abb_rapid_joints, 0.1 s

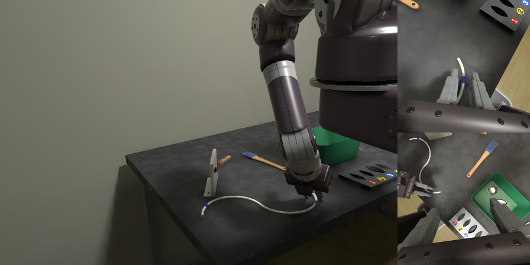R joints 1 13 31 110 52 25 70, 419 -123 278, 17 33 -93, 88 -47 -1, 94. L joints -12 73 29 114 -28 -66 154, 302 37 32, 32 -52 -79, -84 -54 1, 24. Torso joints 845. Camera -246 537 430, 90 -32 -30, -36 -93 -7
T_ROB_R: MoveAbsJ [1.5,12.7,31.2,109.9,51.7,25.4,69.7], vmax, fine, tool0;
T_ROB_R: g_MoveTo 94.0;
T_ROB_L: MoveAbsJ [-12.1,72.6,28.7,114.0,-28.5,-66.5,153.6], vmax, fine, tool0;
T_ROB_L: g_MoveTo 23.8;
Set_torso [845.1];

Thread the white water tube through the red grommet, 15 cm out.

T_ROB_L: MoveAbsJ [-12.2,73.3,28.8,113.4,-28.4,-66.5,153.6], vmax, fine, tool0;
